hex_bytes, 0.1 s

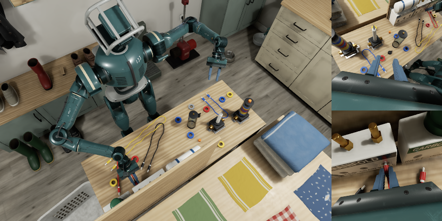R -184 1210 234, 35 77 -53, -84 0 -55, 12. L 273 998 793, -13 77 -63, -98 -1 20, 35. Base. Camera 1264, -1 87 50, 100 1 0

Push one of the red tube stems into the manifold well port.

831801821800800800FFB800800800800800800AEA800800800
